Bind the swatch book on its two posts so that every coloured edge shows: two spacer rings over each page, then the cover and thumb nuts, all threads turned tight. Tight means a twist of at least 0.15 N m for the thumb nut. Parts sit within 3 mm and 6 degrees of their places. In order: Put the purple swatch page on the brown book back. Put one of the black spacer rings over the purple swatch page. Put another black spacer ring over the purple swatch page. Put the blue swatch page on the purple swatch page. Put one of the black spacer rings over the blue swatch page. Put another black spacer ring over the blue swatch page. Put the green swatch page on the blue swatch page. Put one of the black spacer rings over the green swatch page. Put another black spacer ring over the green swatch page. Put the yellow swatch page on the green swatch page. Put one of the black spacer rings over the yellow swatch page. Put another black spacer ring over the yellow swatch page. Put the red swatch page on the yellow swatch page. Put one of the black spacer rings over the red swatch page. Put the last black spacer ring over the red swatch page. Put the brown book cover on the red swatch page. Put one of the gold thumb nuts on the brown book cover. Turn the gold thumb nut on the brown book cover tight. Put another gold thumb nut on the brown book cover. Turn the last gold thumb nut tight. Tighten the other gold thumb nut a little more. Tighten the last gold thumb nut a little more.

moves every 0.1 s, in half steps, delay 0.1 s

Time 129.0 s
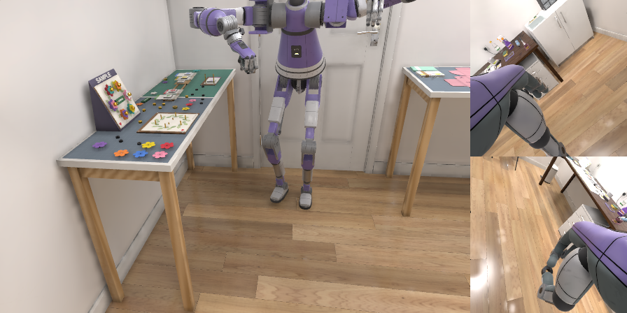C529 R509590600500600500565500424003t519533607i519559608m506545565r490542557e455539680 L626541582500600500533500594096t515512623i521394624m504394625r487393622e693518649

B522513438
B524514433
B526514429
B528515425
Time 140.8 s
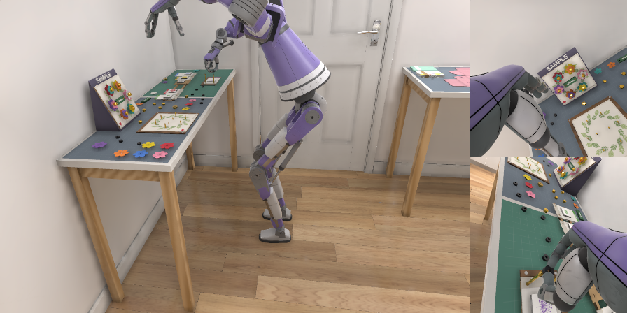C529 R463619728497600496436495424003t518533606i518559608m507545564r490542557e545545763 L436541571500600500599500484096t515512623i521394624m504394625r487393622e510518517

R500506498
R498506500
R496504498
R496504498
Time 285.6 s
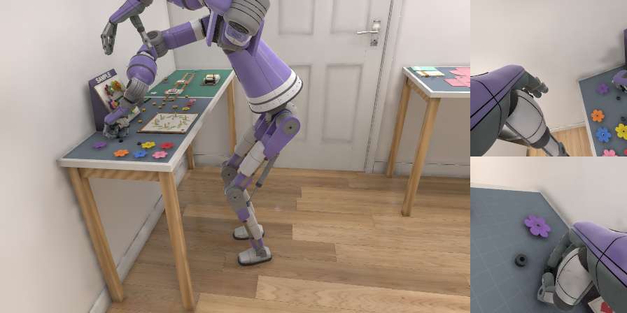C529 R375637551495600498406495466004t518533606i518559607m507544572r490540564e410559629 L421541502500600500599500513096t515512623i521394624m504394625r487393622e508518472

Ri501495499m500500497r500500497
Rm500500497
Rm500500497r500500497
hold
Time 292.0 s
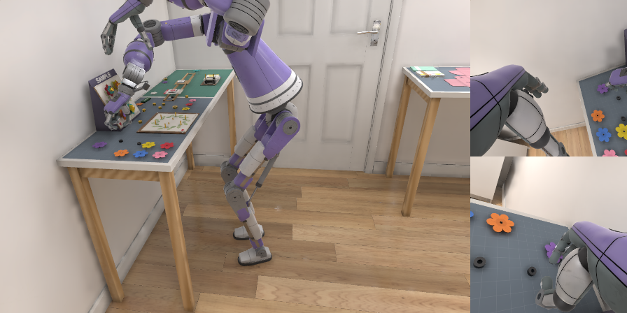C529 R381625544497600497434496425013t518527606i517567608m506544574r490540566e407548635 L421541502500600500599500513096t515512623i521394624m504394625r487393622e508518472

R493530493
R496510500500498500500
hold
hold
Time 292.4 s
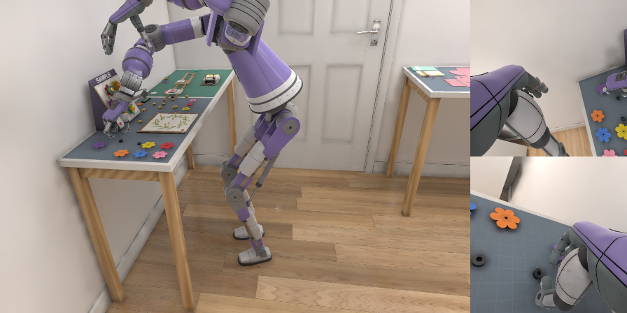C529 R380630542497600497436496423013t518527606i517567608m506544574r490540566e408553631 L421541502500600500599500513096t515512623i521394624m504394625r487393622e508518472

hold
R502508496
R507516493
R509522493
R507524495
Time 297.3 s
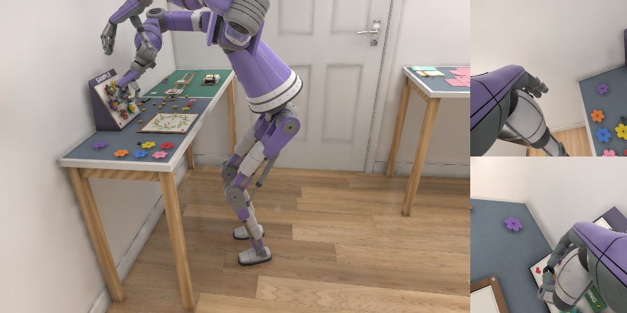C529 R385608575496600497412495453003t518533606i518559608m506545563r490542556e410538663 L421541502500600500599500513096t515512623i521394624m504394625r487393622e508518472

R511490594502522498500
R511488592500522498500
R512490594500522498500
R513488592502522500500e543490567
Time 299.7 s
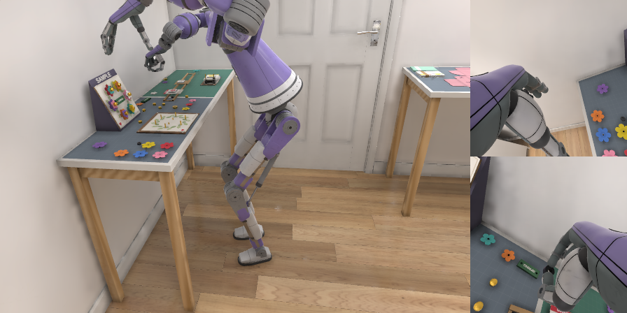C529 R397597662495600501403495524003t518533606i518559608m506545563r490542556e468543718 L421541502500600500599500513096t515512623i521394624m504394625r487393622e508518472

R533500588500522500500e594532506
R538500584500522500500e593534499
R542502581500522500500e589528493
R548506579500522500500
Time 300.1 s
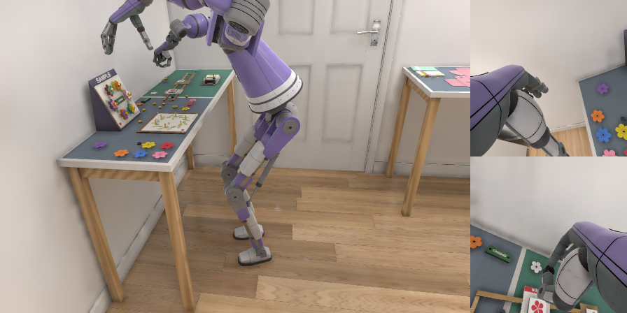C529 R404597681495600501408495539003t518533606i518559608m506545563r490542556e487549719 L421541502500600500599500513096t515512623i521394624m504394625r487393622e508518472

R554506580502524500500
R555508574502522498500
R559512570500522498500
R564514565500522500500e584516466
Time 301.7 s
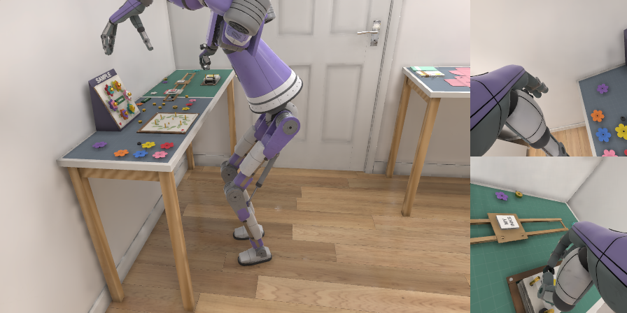C529 R453616730497600504446495584003t518533606i518559608m506545563r490542556e537539700 L421541502500600500599500513096t515512623i521394624m504394625r487393622e508518472

Re500500502
hold
hold
R498502496500500502500
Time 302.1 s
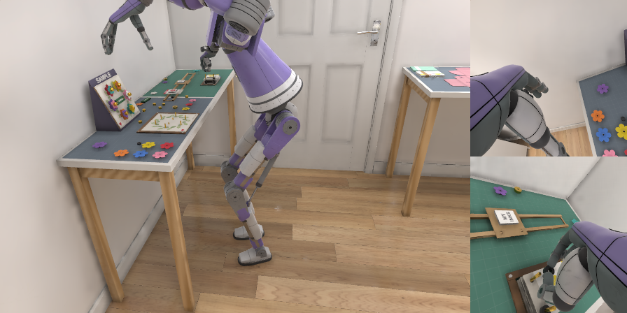C529 R454618731498600504447495585003t518533606i518559608m506545563r490542556e536538701 L421541502500600500599500513096t515512623i521394624m504394625r487393622e508518472

R497506494e498500502
R495508491498500502500e493498505
R495508491e493498505
R494506495e495496506
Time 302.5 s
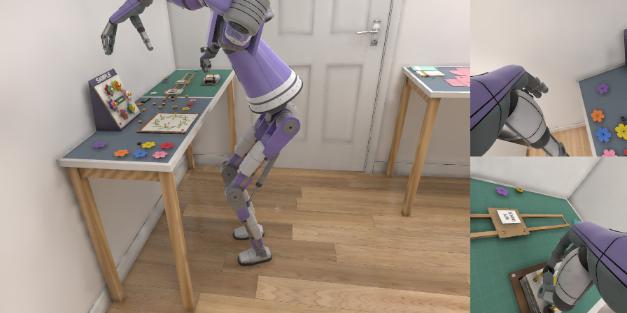C529 R453619730497600503447495585003t518533606i518559608m506545563r490542556e535539701 L421541502500600500599500513096t515512623i521394624m504394625r487393622e508518472

R498506500e493494505
R500504502e493490505
R502504504e493486505
R500504504e491486507
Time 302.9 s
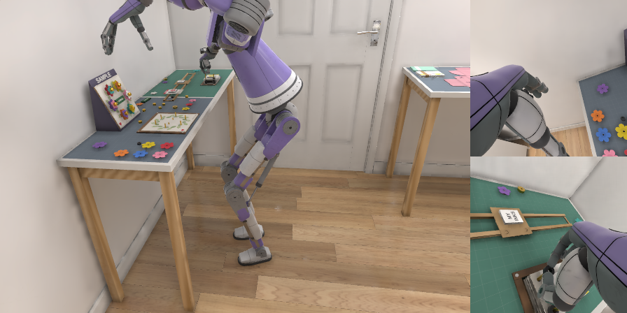C529 R452620729496600503447496585003t518533606i518559608m506545563r490542556e534538702 L421541502500600500599500513096t515512623i521394624m504394625r487393622e508518472

R500506504e491486507
R500506502e489488507
R500506500e489488507
R500506500e493490505
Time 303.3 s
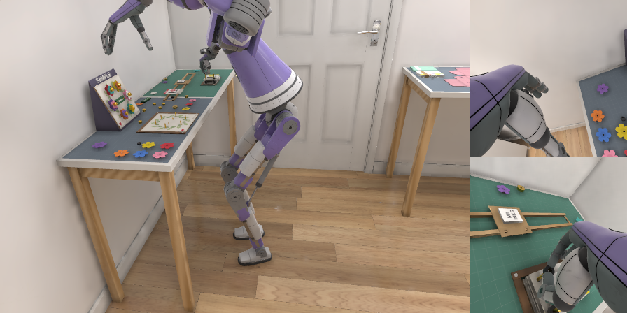C529 R452621730496600503447496585003t518533606i518559608m506545563r490542556e532535704 L421541502500600500599500513096t515512623i521394624m504394625r487393622e508518472

R500510500e493496505
R500512498e493500505
R500512498e493500505
R500512500
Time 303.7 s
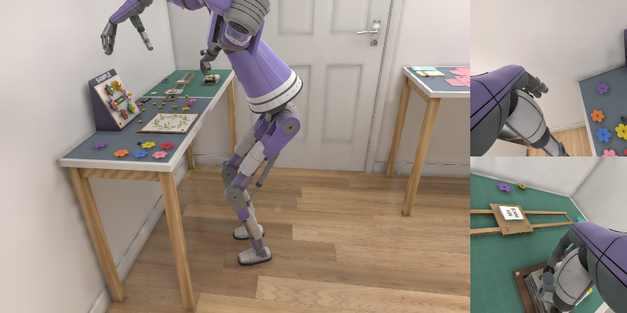C529 R452623730496600503447496585003t518533606i518559608m506545563r490542556e530534705 L421541502500600500599500513096t515512623i521394624m504394625r487393622e508518472

R500512500
R500496500
hold
hold
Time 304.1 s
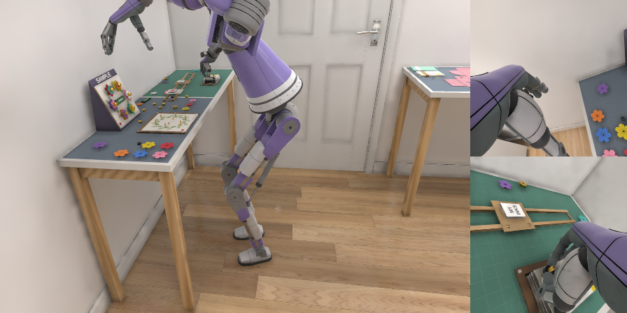C529 R452625730496600503447496585003t518533606i518559608m506545563r490542556e529534706 L421541502500600500599500513096t515512623i521394624m504394625r487393622e508518472

R500500500
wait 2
R500502500
R500506500
R500510500
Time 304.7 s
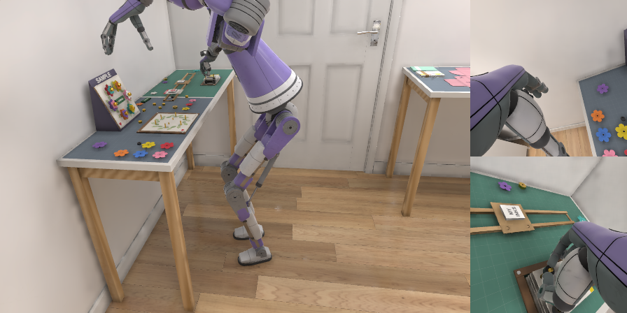C529 R452624730496600503447496585003t518533606i518559608m506545563r490542556e529534705 L421541502500600500599500513096t515512623i521394624m504394625r487393622e508518472

R500512500
R500512500
R500512498
R500512498
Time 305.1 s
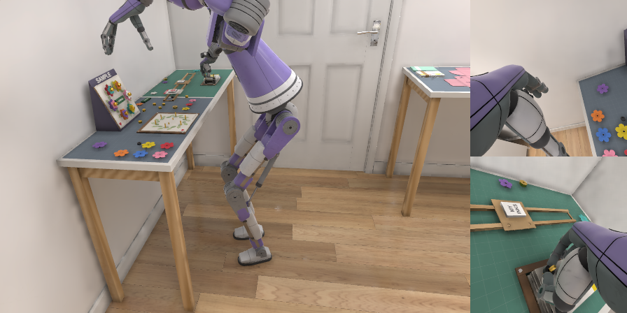C529 R452626730496600503447496585003t518533606i518559608m506545563r490542556e529536706 L421541502500600500599500513096t515512623i521394624m504394625r487393622e508518472

R500512500
R500512500e493500505
R500508500e493496505
R500500500e500500500
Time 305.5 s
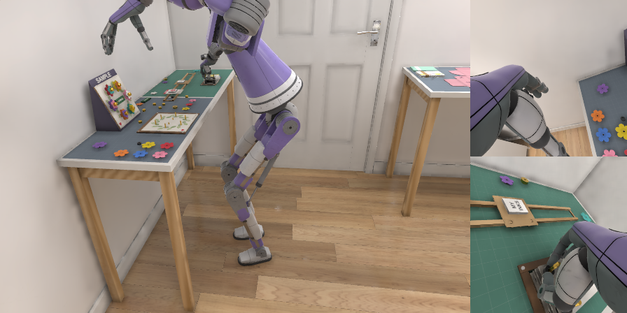C529 R452629729496600503447495585003t518533606i518559608m506545563r490542556e528537707 L421541502500600500599500513096t515512623i521394624m504394625r487393622e508518472

hold
hold
hold
hold
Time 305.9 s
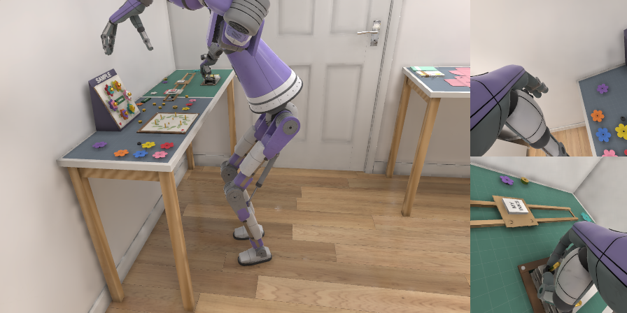C529 R452629729496600503447496585003t518533606i518559608m506545563r490542556e528537707 L421541502500600500599500513096t515512623i521394624m504394625r487393622e508518472

Rt499505498r500501500
Rt499504498i501494497
Rt500502499i501497499
Rt501500500i500501500r500499500
Rt501499500
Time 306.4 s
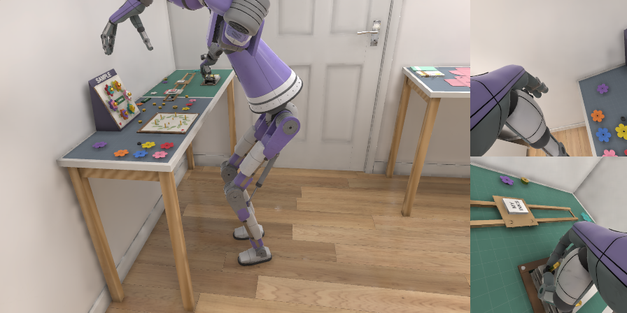C529 R452628729496600503447495585003t518533606i519559608m506545563r490543556e528537707 L421541502500600500599500513096t515512623i521394624m504394625r487393622e508518472

Rt500497501i499502500
Rt500497500i500502500
Rt499495501i499505500m500500501
Rt499490500i499511499m500499505r500499505
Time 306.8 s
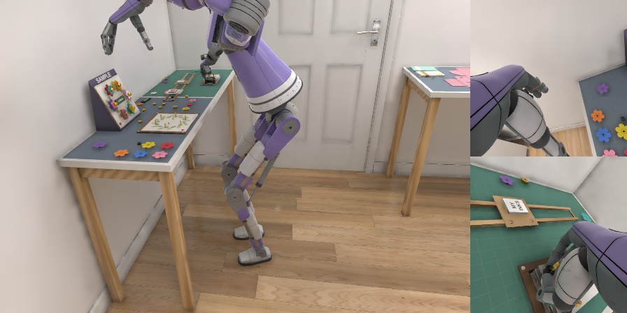C529 R452629729496600503447496585007t518531606i518561608m506545563r490542556e528537707 L421541502500600500599500513096t515512623i521394624m504394625r487393622e508518472

Rt497482500i498515499m500500506r500498506
R502500500t496483501i499512500m500500506r500498507
Rt496486500i499507500m500500506r500499505
R500500500t500498499m500499505r500500504
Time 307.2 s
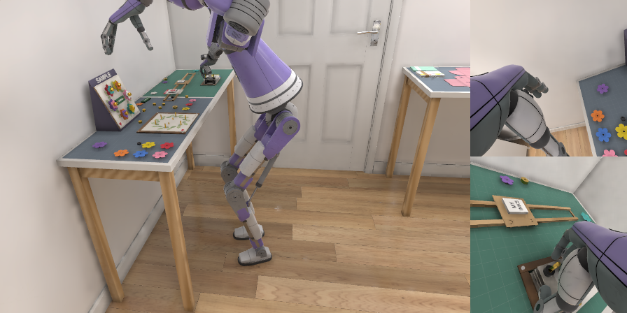C529 R452629729496600503447496585029t516516607i517575607m506544569r490540562e528537707 L421541502500600500599500513096t515512623i521394624m504394625r487393622e508518472

Rt502503499
Rt502505499
R500498500
R500480500
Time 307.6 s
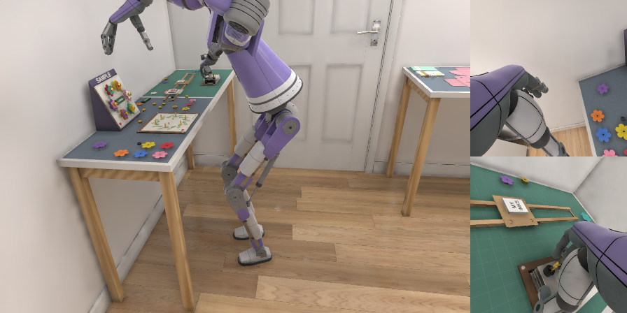C529 R452629729496600503447496585030t516515607i516578607m506543574r490540566e528537707 L421541502500600500599500513096t515512623i521394624m504394625r487393622e508518472

R500458500
R495440493500492500500
R483432486498482500500
R465450470498474500500
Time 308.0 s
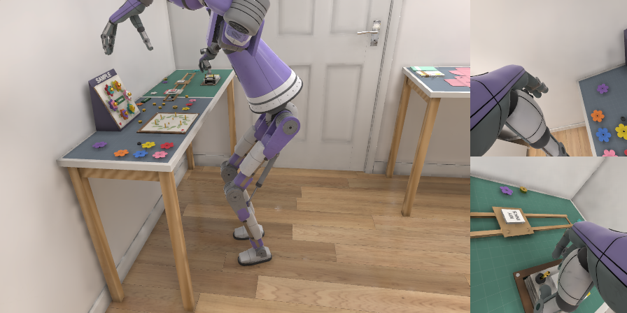C529 R452619729496600503444495583029t516516607i516578607m506543574r490540566e529531705 L421541502500600500599500513096t515512623i521394624m504394625r487393622e508518472

R446474456500468498500
R435496447500464498500
R433506447498462498500
R435512447498464500500
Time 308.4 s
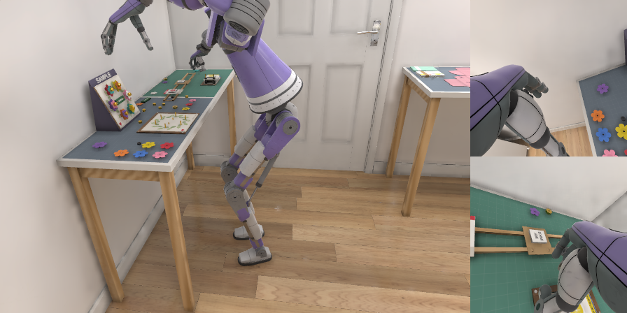C529 R440614719497600502426497567029t516516607i516578607m506543574r490540566e523524707 L421541502500600500599500513096t515512623i521394624m504394625r487393622e508518472

R435512445500464500500
R433512445500464498500
R435512447500464498500
R435514447498464498500e439522524
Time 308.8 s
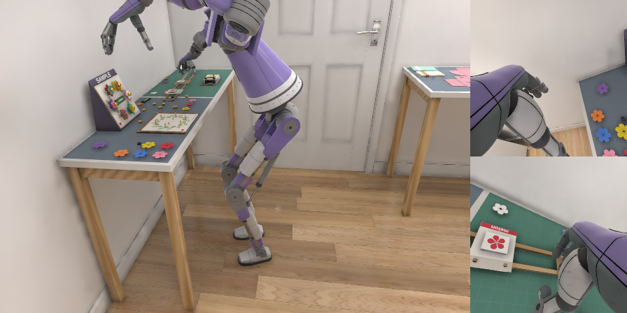C529 R427617708499600501411498545029t516516607i516578607m506543574r490540566e511527714 L421541502500600500599500513096t515512623i521394624m504394625r487393622e508518472

R435514447498464500500
R437520447500464500500
R441532452500464498500
R456540463500472498500
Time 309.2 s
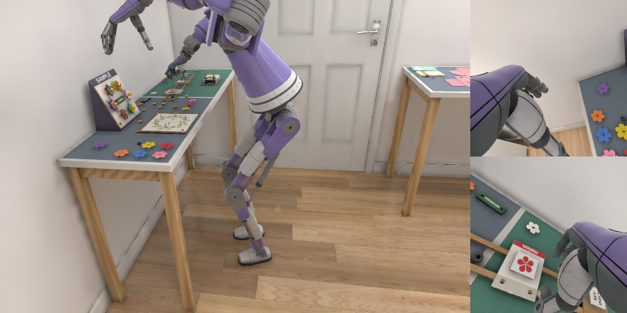C529 R414621697500600500402499521029t516516607i516578607m506543574r490540566e497532718 L421541502500600500599500513096t515512623i521394624m504394625r487393622e508518472

R474544477500484500500
R491530491
R498514498
R500502500500500500500
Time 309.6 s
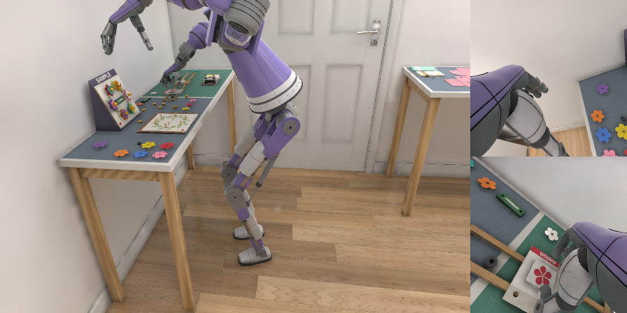C529 R409628693500600500401500510029t516516607i516578607m506543574r490540566e487537719 L421541502500600500599500513096t515512623i521394624m504394625r487393622e508518472

hold
hold
R500514502
R500526502
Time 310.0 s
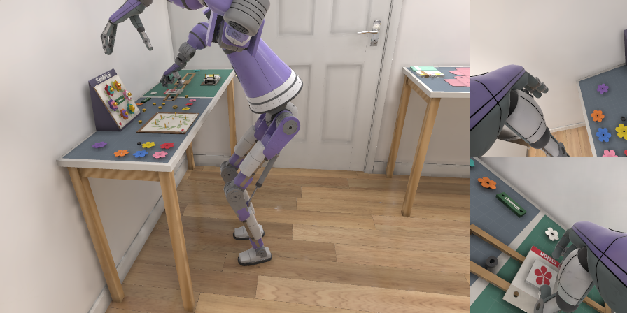C529 R408628693500600500401500510029t516516607i516578607m506543574r490540566e487537720 L421541502500600500599500513096t515512623i521394624m504394625r487393622e508518472

R500530500
R500526500
R500514500
hold
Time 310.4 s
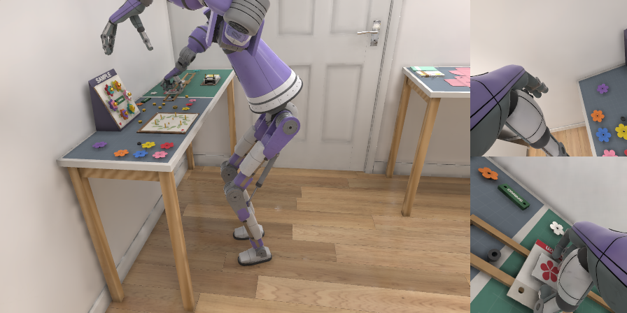C529 R408634693500600500401500510029t516516607i516578607m506543574r490540566e484539720 L421541502500600500599500513096t515512623i521394624m504394625r487393622e508518472

hold
Rt501505499i500495500
hold
Rt501505499i501495500
Rt501503500i501495500
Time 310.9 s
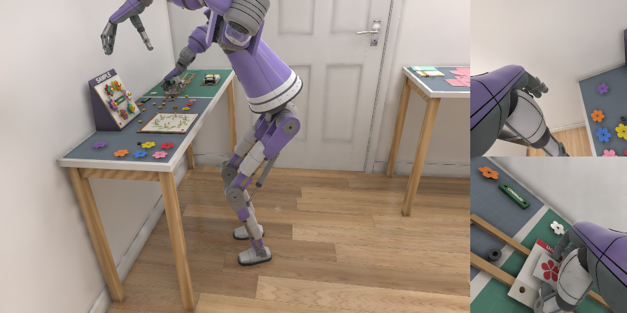C529 R408634693500600500401500510024t516520606i516575607m506543574r490540566e484539720 L421541502500600500599500513096t515512623i521394624m504394625r487393622e508518472

Rt500498500i500499500
Rt500501500i500498499m500500499r500500499
Rt500504499i501496498m500500497r500500497
Rt500506499i501495499
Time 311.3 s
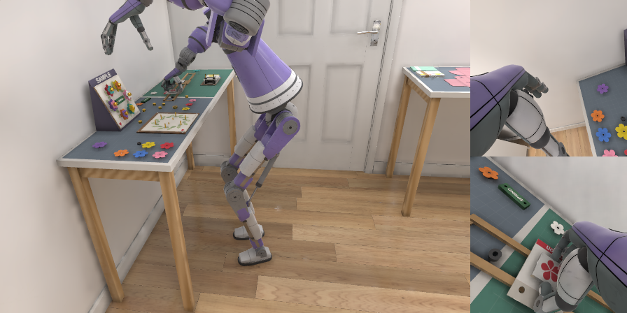C529 R408634693500600500401500510023t517519606i517572607m506543574r490540566e484539720 L421541502500600500599500513096t515512623i521394624m504394625r487393622e508518472

Rm500500497r500500497
Rt500506499i500494499m500500497r500500497
Rm500500497
Rt501507498i501493498m500500497r500500497
